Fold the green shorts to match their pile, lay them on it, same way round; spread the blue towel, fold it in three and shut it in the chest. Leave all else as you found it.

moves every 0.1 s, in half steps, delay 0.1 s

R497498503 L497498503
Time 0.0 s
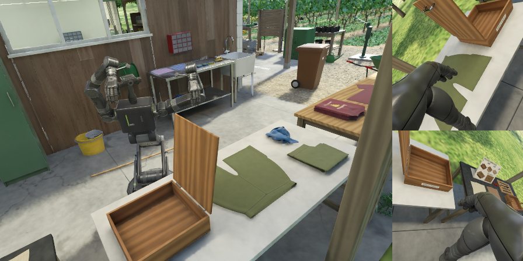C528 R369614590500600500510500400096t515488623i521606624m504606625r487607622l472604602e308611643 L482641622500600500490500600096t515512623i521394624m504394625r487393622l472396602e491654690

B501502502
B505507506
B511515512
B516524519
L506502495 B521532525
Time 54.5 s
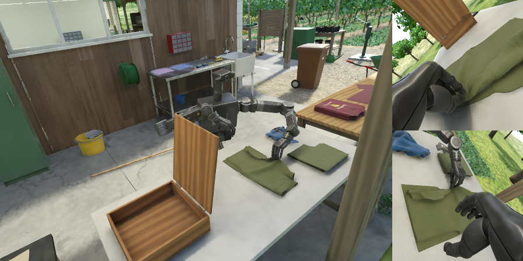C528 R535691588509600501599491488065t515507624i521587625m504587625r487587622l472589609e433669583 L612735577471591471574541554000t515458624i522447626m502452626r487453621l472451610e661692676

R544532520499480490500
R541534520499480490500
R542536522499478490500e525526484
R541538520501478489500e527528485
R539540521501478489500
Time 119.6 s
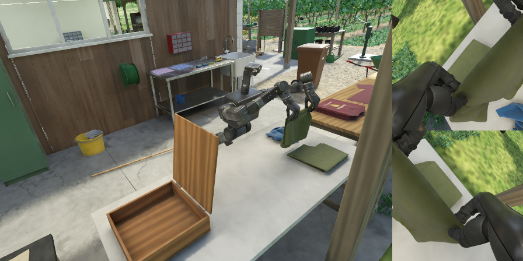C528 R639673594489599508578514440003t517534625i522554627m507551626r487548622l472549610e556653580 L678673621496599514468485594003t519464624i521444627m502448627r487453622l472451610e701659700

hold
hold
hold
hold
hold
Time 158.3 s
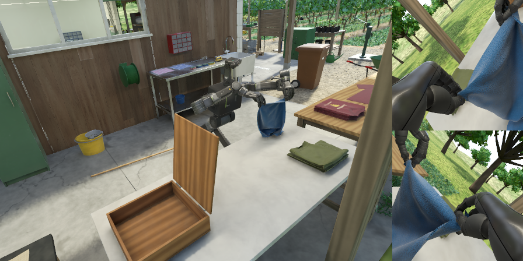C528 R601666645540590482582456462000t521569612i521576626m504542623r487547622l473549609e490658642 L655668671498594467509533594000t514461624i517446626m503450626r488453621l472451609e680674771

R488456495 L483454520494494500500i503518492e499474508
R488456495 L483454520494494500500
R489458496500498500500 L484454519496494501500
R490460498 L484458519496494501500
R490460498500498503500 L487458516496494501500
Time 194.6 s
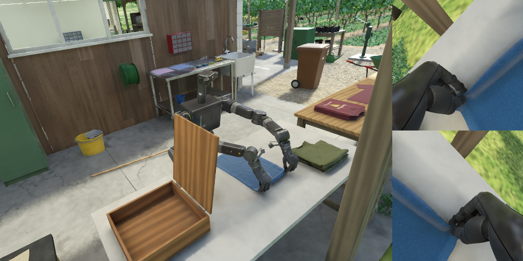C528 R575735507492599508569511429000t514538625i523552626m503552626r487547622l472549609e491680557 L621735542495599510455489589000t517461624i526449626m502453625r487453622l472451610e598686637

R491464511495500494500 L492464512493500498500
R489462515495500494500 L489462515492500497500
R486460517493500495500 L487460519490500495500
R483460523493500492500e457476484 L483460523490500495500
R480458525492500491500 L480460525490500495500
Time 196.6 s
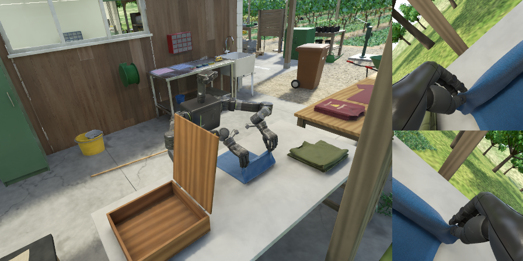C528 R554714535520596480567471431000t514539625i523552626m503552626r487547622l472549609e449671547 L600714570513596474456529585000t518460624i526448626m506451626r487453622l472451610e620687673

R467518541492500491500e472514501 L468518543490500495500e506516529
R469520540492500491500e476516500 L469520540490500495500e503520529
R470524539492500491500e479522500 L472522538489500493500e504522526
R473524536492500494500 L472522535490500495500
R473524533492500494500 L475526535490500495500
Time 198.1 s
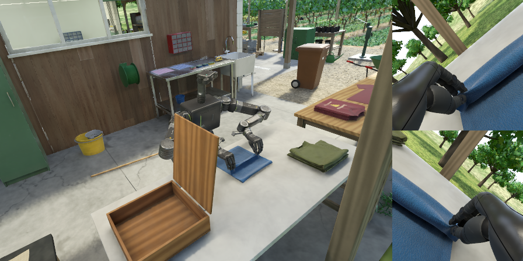C528 R539733554534587466561451437000t513539625i523552626m503552626r487547622l472549609e439687548 L585733589523588457460548578000t518460624i526448626m506451626r487453622l472451610e619702687

R493528511499500498500e501520502 L492526509
R494524508 L494524508
R495516507499500498500 L497514505
hold
hold
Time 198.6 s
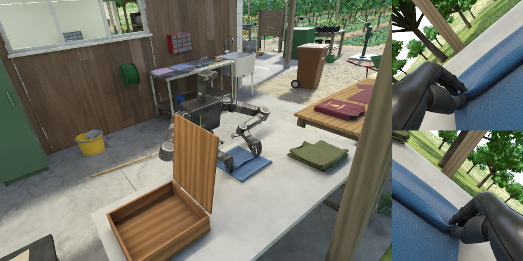C528 R538738556535587465560450438000t513539625i523552626m503552626r487547622l472549609e439691549 L584738590522587456460549577000t518460624i526448626m506451626r487453622l472451610e619705688

hold
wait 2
L498498501499500498500
R499498498 L499498498
R500498497
hold
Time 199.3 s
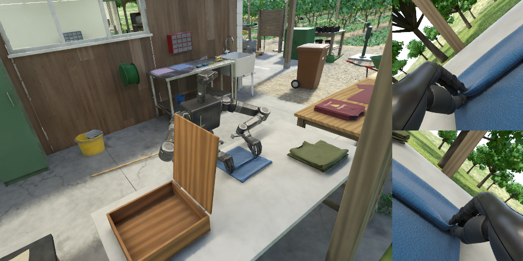C528 R538738556535587465560450438000t513539625i523552626m503552626r487547622l472549609e439691549 L584738590523587456460550577000t518460624i526448626m506451626r487453622l472451610e618705688

hold
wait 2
Rt505532485m502489494 Lt501472486m499510494
Rt504521491i497489495m501496496r500506500l499505501 Lt500482492i494509495m499503496r500494501l499495500
Rt502501497i498504499m500508499r499517502l499513501 Lt498500498i495497498m499492498r500487501l499487501
Rt501488500i498513500m500513500r499518500l500520501 Lt498512500i496487499m500485500r500485500l499480501
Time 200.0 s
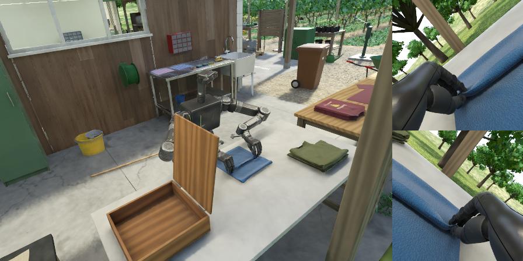C528 R538738555535587465560450438000t514540624i523553626m504554626r487550622l471552610e439691549 L584738590523587456460550577000t517459624i524446626m504450626r487450622l472448610e618705688

Rt502486500i498515500m500512499r501511500l501514500 Lt498516501i498487499m500488499r500486499l501486500
Rt501486501i498513499r501506499l501507499 Lt499516501i498490499m500485500r500492499
Rt500495500i499505499r501503499l501502499 Lt500506501i498494500m500489500r500495500l501498499
Ri500500499 Lt500500501m500491501
Rt500501500m500500501 Lt500498500
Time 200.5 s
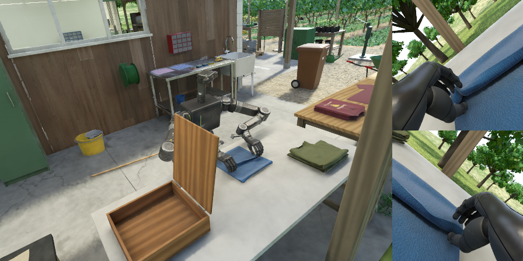C528 R538738555535587465560450438027t515526624i521568625m504567625r488567622l472569609e439691549 L584738590523587456460550577030t515475624i521429625m504431624r487433621l472432610e618705688

Ri500499500 Lt501493498i500502499m500499500r500501500l500501500
R498498504m500499500 L500498503t501488497i500506499m500503500r500502500
R495498507503500503500 L495498507504500502500t502484495i500509498m500505499
R493498511504500505500 L491498511505500503500t502482494i500511498m500505499
R492496515507500508500 L488498513508500503500t499511503i500500501m500500501r500498500l500498500
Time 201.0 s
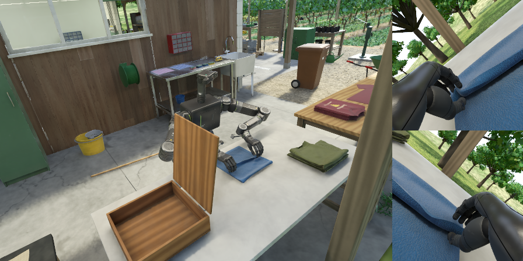C528 R538738556534588466561452437025t515526624i521567625m504567625r488567621l472569609e439690549 L584738591522588457460548578011t516460621i521434624m504434624r487435622l472432610e619705688

R490498516507500508500 L488498513510500505500t498510504i500497501r500501500l500502500
R489496518508500509500 L486496515511502507500t499504502i500501500m500501501r500503500l500504500
R489498518508500509500 L486496515511502507500t500494498
R489496520508500509500 L486496517512500505500t500496499i500502500r500503500
R489498520509500511500 L486498517512500505500t500500501l500501500
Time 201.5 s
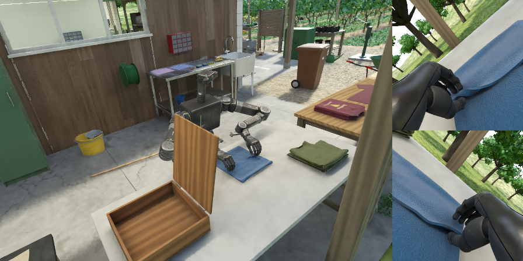C528 R535738560528591471564460434025t515526624i521567625m504567625r488567621l472569609e440689548 L581738594518592464459540582012t515463622i521436624m504435625r487437622l472436610e619703687

R486496520511500509500e504484499 L483496517514500507500t500503501i500499500
R486496520512500511500 L482498518514500507500t500503501r500501500l500501500
R487496522512500511500 L482496518514500507500r500501500l500502500
R487496522512500511500 L483496520514500507500
R487496522512500511500 L483494517515500508500t500508501i500498501m500498500r500494500l500494500
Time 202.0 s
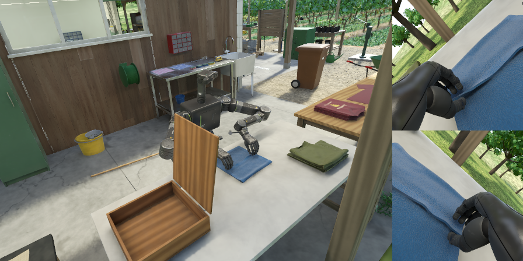C528 R532738565520596479567471431025t515526624i521567625m504567625r488567621l472569609e441685548 L577738598513596474457529585016t515466623i521435625m504435625r487439622l472437610e619702685

R487494519510500512500 L483494517515500508500
R490492516512500514500 L486492515515500508500e502482487
R493486514513500512500 L489486512515500508500
R493470511513502512500 L492470509515500508500
R493456511512500511500 L492456507515500508500
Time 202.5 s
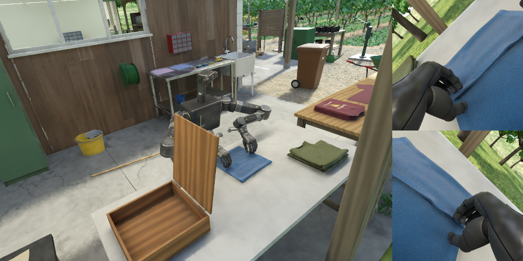C528 R529737569511599489569485429025t515526624i521567625m504567625r488567621l472569609e442682548 L574737602507599486455515588025t515473624i521433626m504433625r487433622l472431610e620698682

R495446507509500511500 L494448505514500507500
R498448504508500509500e502460499 L497448503510500505500
R500450500505500506500e500462500 L498450501507500502500
R500452500504500502500e497468503 L500452500504500502500
R500454500503500503500 L500454500504500502500
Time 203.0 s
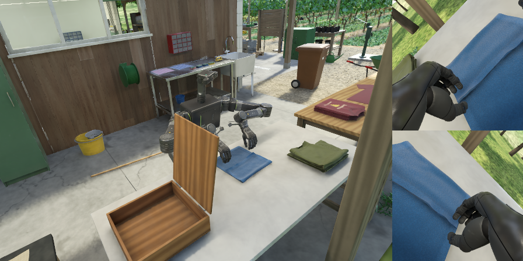C528 R529725570504600496569494428025t515526624i521567625m504567625r488567621l472569609e442673548 L573726603503600495455506589025t515473624i521433626m504433625r487433622l472431610e620691678

R500456500503500503500 L502456499504500502500
R502458499503500503500 L502456499
R502460499 L502458499504500502500e502472493
R503460497503500503500 L503460497e500472494
R503462497 L503464497
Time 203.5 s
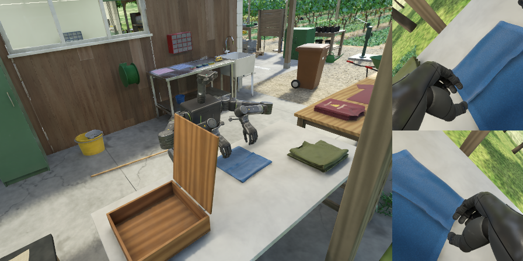C528 R529716569502600498569497428025t515526624i521567625m504567625r488567621l472569609e442668548 L573716603501600498455502589025t515473624i521433626m504433625r487433622l472431610e620685676

R503464495 L503466497501500502500
R502468496501500502500 L505468496
R503470495 L503468495501500502500
R503474497501500502500 L502474496503500500500
R502484499 L502482499
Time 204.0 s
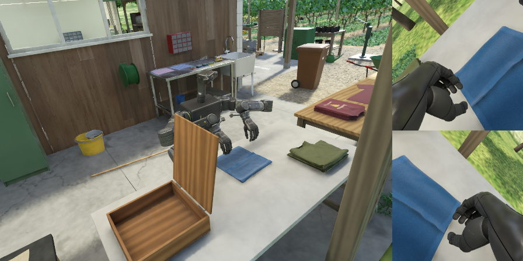C528 R530708568500600499569499428025t515526624i521567625m504567625r488567621l472569609e442664549 L574708601500600499455501589025t515473624i521433626m504433625r487433622l472431610e620681674

hold
hold
hold
B498500500
B489500500
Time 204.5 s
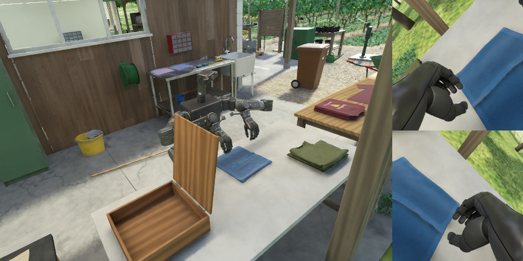C528 R530707568500600499570500428025t515526624i521567625m504567625r488567621l472569609e442664549 L574707601500600500455500589025t515473624i521433626m504433625r487433622l472431610e620680674

B474499500
R495494507 B459498499
B453498499
B457499499
B470499500
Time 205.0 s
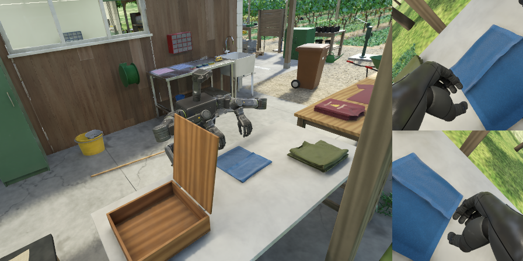C528 R517706583501600499569499428025t515526624i521567625m504567625r488567621l472569609e430664563 L561706617501600499455501589025t515473624i521433626m504433625r487433622l472431610e609680688

hold
hold
hold
hold
hold
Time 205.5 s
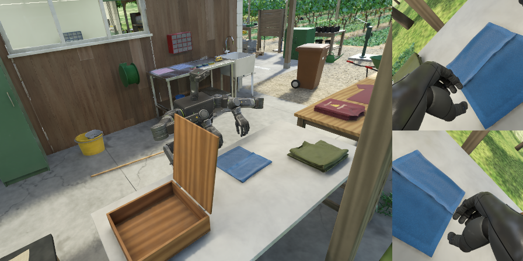C528 R517708583500600500569500428025t515526624i521567625m504567625r488567621l472569609e429664566 L561708617500600501455500589025t515473624i521433626m504433625r487433622l472431610e607681690

hold
hold
hold
hold
hold
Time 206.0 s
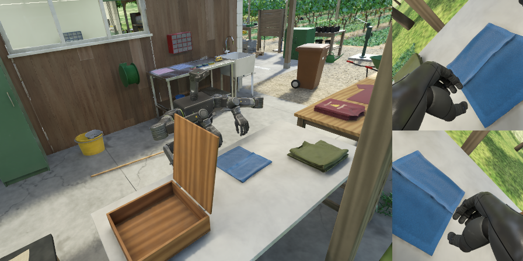C528 R516707584500600499569500428025t515526624i521567625m504567625r488567621l472569609e429664566 L561707618500600500455500589025t515473624i521433626m504433625r487433622l472431610e607681691

hold
R497506505t500498500i500502500m500502500r500502500l500502500e502514496 L497506505t500501500m500499500r500499500l500499500e505514496
R494516508499500498500t500496500i500504500m500505500r500505500l500505500e498520494 L495516510t500505500i500496500m500495500r500495500l500495500
R492528509l500504500e499520496 L495528512
R491528511 L493528514497500500500t500503500
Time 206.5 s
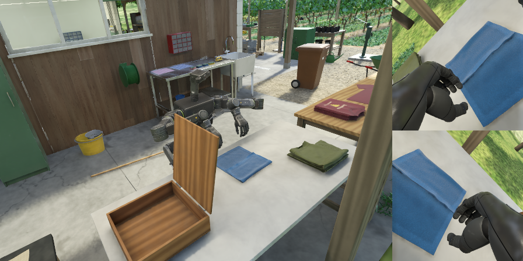C528 R516710585501600499569499428032t515523624i521571625m504571625r488571621l472573609e428667565 L560710619500600500455500589032t515477624i521430626m504430625r487429622l472427610e607683690

R489536515499500498500 L490536516
R489538515 L490538516499500498500
R489542512497500497500 L492540515499500498500
R491544511 L493542514
R491546511497500497500 L492546515497500500500
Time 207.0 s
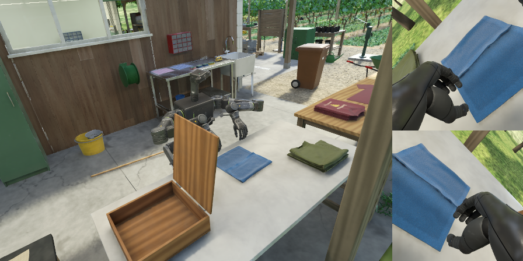C528 R514719588502600498569497428034t515523624i521571625m504572625r488572621l472573609e428672564 L559719622501600499455502589034t515477624i521429626m504428625r487428622l472426610e607689693

R491544511 L492544515
R491544511 L492544515
R491544511499500498500 L493544514499500498500
R492544509e503522500 L493544514
R492542507497500497500 L493542511497500497500
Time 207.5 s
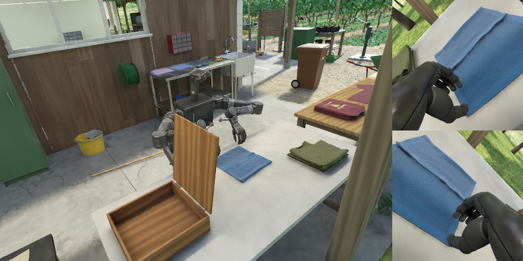C528 R512730590503600497569495428034t515523624i521571625m504572625r488572621l472573609e427678564 L557730625502600497455503589034t515477624i521429626m504428625r487428622l472426610e607695696

R492538507 L493538511
R492536507 L495536510497500500500
R495532507497500500500 L494530508e499514511
R497526505 L495526507e499510508
R498516504 L497516505499500498500
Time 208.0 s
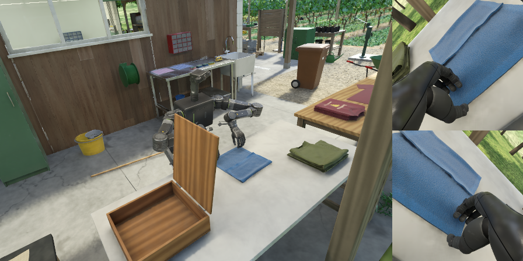C528 R511739591505600495569493428034t515523624i521571625m504572625r488572621l472574609e428683564 L556738627502600496455505589034t515477624i521429626m504428625r487428622l472426610e607700699

hold
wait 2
L500498500
R498500501 L500500500
R498502501 L500504500
R498506501 L498506501
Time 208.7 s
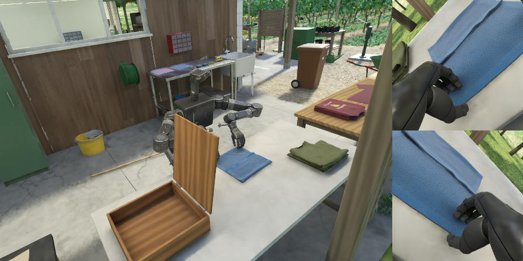C528 R511740591505600495569493428034t515523624i521571625m504572625r488572621l472574609e428684564 L556740627503600495455505589034t515477624i521429626m504428625r487428622l472426610e606700699

R500506500 L498506501
R500506500 L498504501
R500506500 L498504501
R498506501 L498506501
R498506501
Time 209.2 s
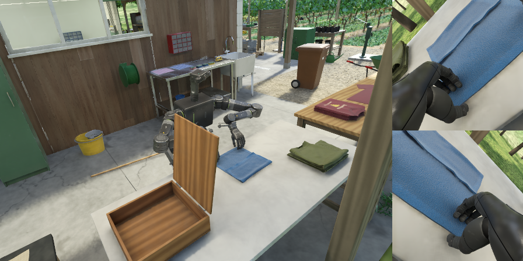C528 R511741591505600495569493428034t515523624i521571625m504572625r488572621l472574609e428685564 L556741627503600495455506589034t515477624i521429626m504429625r487428622l472426610e606701699

L500506500
Lm500500501
Rt500499501
Rm501499501 L500504503
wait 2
Rt501498501 L500504500t501501500
Rt501498500
R498506501m500500499
R500506500t500505500i500496500m499494499r500495500l500495500 Lt500496500i500505500m500506500r500505500l500505500
R502504499503500503500t500504500 L502504499
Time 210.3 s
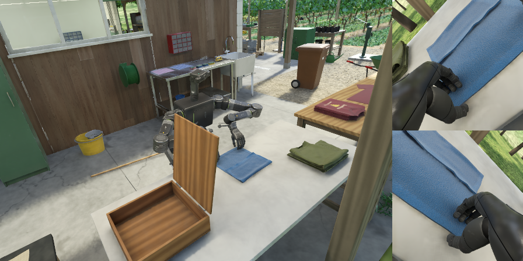C528 R511741591505600495569493428033t515523624i521571625m505571625r488572621l472573609e428685564 L556741627503600495455506589034t515478624i521429625m504429626r487428622l472426610e606701699

R503504497t500505500i500496500m500495500r500495500l500495500 L503504497499500498500i500506500m500506500r500505500
R505504493504500502500t500506499i500496500m500495500r500495500l500495500 L502504496t500496500i500506500m500506500r500505500l500506500
R505504496i500496500r500495500l500495500 L502504496497500500500t500496500i500506500m500505500r500505500l500506500
R505504496t500505500i500496500m500496500r500495500l500494500 L502504496t500496500i500506500m500506500r500505500l501506500
R503502497i500497501m500496501r500495500l500494500 L503504497497498500500t500495500i500506500m500505500r500505500l501506500
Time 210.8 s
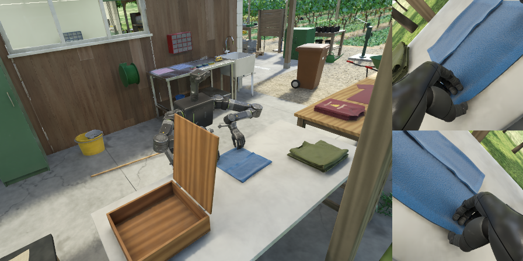C528 R512742590503600497569496428019t515529624i521563625m504562625r488563621l472564609e428685564 L557741625503600494455507589020t515473624i521438626m504439625r487437622l472436610e606701700

R503504497t500503501i500497501m500496501r500495500l500494500 L503504497t500495500i500506500m500505500r500505500l500506500
R503504497499500498500t500505500i500496500m500496500r500495500l500494500 L502504496499500498500t500495500i500507500m500506500r500506500l500506500
R503506497497500497500t500506500i500495500m500495500r500495500l501494500 L502504496499500498500t500495500i500507500m500505500r500506500l500506499
R503506497497500497500t500507499i500495500m500495500r500495500l501494500 L502504496t500495500i500507499m500506500r500506500l500506499
Rt500506499i500496500m500496500r500495500l500494500 L502506499499500498500t500494500i500507498m500506500r500506500l500506500
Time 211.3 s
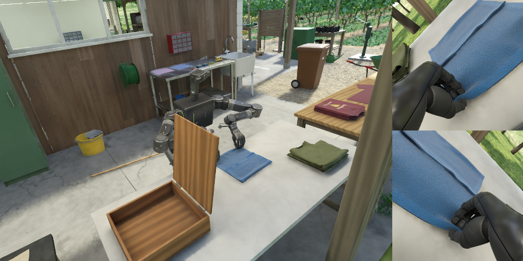C528 R513741589505600496569493428006t515534625i521556625m504555625r488555622l472555609e428685564 L557741624504600492454509589006t515467625i521447626m504446626r487446622l472445609e606702699

R502504499t500506500i500495500m500496500r500495500l500495500 L502506499t500493499m500506499r500506500l500505500
Ri501495500m500496501r500495500 Lt500495499i500503499m500502499r500505500
R500506500t500507499i501494499m500495500r500495500 L500506500t501484495i499509497m501504498
Ri500497499m500499499 Lt503473490i498514494m501507496
Rt501519494i499492497m501496498 L500504500t504466485i498518492m501509495
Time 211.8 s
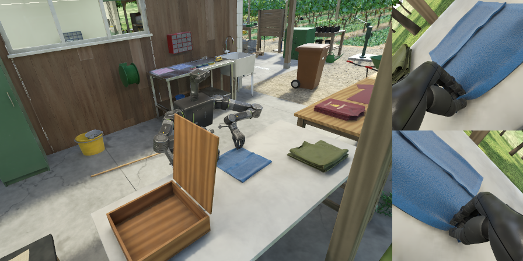C528 R513741588506600495569492428001t515535626i522552626m504550626r488548622l472549610e428685564 L557741624505599491455510589002t515466625i521450626m504449626r487453622l472451609e606702699

R497506503t503529488i498486494m501493496 Li499518492
Rt504535484i498482492m501491496 L501504502
hold
Ri498482492 Lm500509495
L498506501t503466485i497518491
Lm501509496
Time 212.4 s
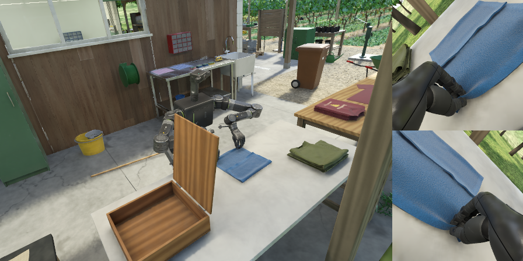C528 R513741588505600495569493428000t515538625i522551626m504551626r488547622l472549610e428685564 L558741624505599491455510589000t516465625i522451625m504451625r487453622l472451609e606702699

hold
hold
hold
R498496501 L500496500501500502500
R498486501 L500486500
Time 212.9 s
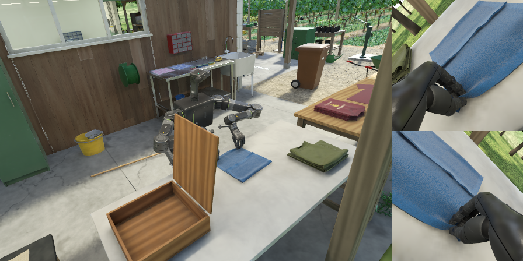C528 R513741588505600495569493428000t516538625i524551626m504551626r488547622l472549610e428685564 L558741624505600491455510589000t516465625i522449626m505451625r487453622l472451609e606702699

R500476500501500502500 L502476499503500503500
R502468499 L500468497504500502500
R503464497501500502500 L502466496504500502500
R505466496 L503466495504500502500
R505466493503500503500 L505466493504500502500
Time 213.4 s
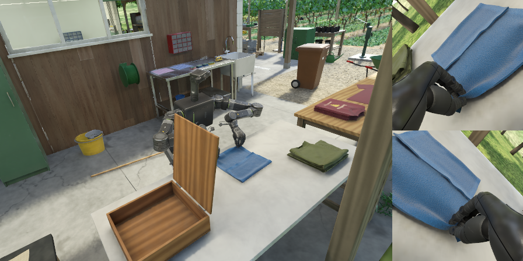C528 R514735588504600496569494428000t516539625i524551626m504551626r488547622l472549609e428681564 L558735623503600494454507589000t516465625i522449626m505451625r487453622l472451609e607698697

R506464492503500503500 L506464492505502503500
R508464491504500505500 L508464491505502503500
R511462488504498505500 L512462487507500505500
R514462483505500506500e504472499 L514462483507500505500
R517462480507500505500e506470500 L516462479508500503500
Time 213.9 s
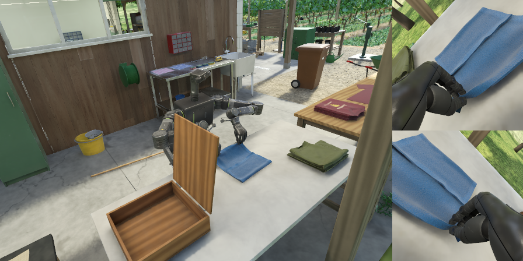C528 R516727585501600499570499428000t516539625i524551626m504550626r488547622l472549609e429676564 L560726620500600499455501589000t516465625i522450626m505451625r487453622l472451609e607693695

R519462476507500505500 L519462476507500502500
R520464475505500506500 L519464473508500503500
R522466470505500506500 L522468470507500505500
R524470469507500508500 L524472469507500505500e498478483
R525474468508500506500 L526474469508500503500
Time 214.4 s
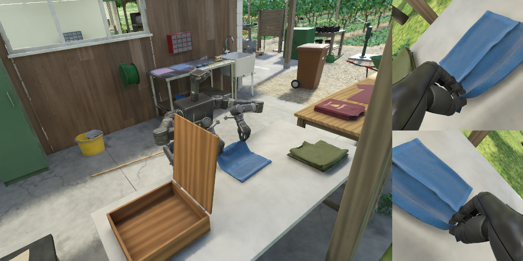C528 R521719578495600505569506428000t516539625i524551626m504550626r488547622l472549609e432671564 L565719613497600505455494589000t516465625i522450626m505451625r487453622l472451609e607688691

R528478468507500508500 L525476468508500503500
R528480465507500508500 L527478467510500505500
R530482464507500508500 L528482462510500505500
R531484460508500506500 L530484461510500505500
R531488460508500506500 L531488460510500505500
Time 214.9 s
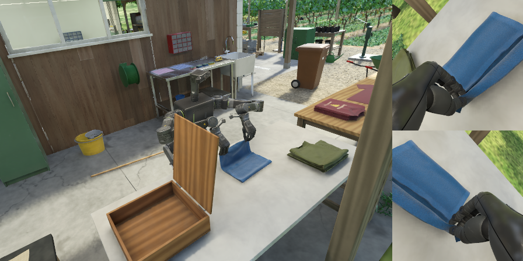C528 R528715570489599511569515429000t516539625i524551626m504550626r488547622l472549609e438670564 L572714605493599513455485588000t516465625i522450626m505451625r487453622l472451609e605685685

R530492458508500506500 L530492461510500505500
R530496461507500508500e537494503 L530498461508500503500
R530502461507500508500e539498503 L530504461508500503500
R531508463505500506500e541498505 L530508461508500503500
R530514461505500506500 L530512461508500503500
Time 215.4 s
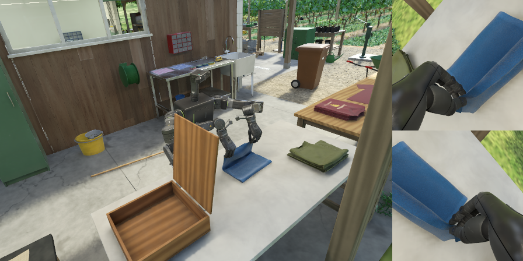C528 R535715561483597517568524430000t516539625i524551626m504550626r488547622l472549609e447669564 L579715596489597521456476587000t516465625i522450626m505452625r487453622l472451609e602684678

R528516462505500506500 L528514462507500505500
R527520464505500506500 L527520464507500505500
R527520467507500505500 L527520467505500503500
R526518469507500505500 L524520469507500502500
R524520469505500506500 L523520472507500502500
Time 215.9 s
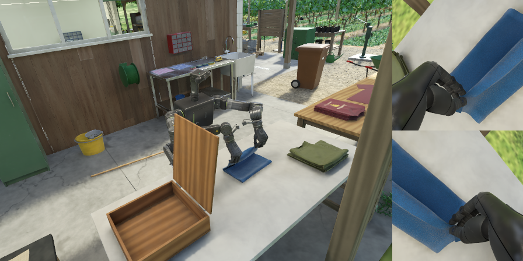C528 R541719552479595522566531432000t516539625i524551626m504550626r488547622l472549609e456672566 L586719587486595527457470585000t516465625i522450625m505452625r487453622l472451609e599684670

R521522472504500505500 L521522472507500502500
R520526475504500505500 L519526473505500503500
R519528476504500505500 L519528476505500503500
R517530477504500505500 L517530477505500503500
R514530480504502505500 L516530481507500502500
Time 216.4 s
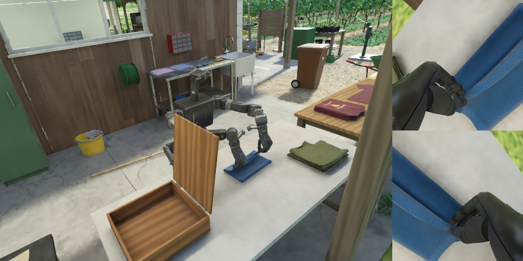C528 R546726546474593526565537433000t516539625i524551626m504550626r488547622l472549609e465675568 L590725581483593532458464583000t516465625i522450625m505452625r487453622l472451609e594686664

R514530483504500505500 L514530483
R511528485503500503500 L511528485504500502500
R511526488501500502500 L510526487
R508526491501500502500 L508524491
R508524491 L506524492502500499500
